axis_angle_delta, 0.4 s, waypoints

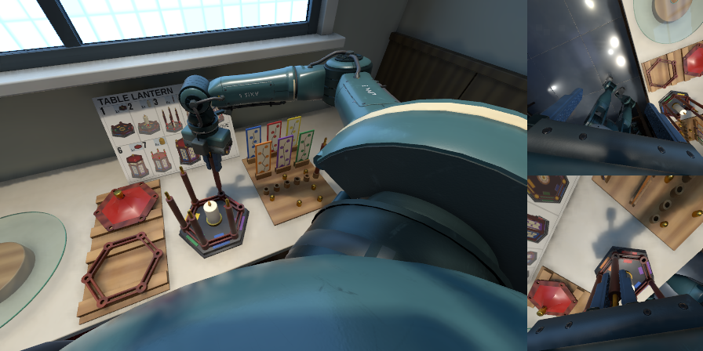R 461 -285 954, 0 0 -100, -92 -39 0, 16. L 329 262 1200, -1 0 -100, 48 -88 0, 110. Base. Head -49 48. Camera 81 -60 1372, 44 -51 -74, -76 -66 0

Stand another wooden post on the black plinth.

right position: -0.1 -0.1 -0.9; gripper: 0.0
left position: 0.0 0.0 0.0
base: 0.0 0.0 0.0
head: 0.1 0.0
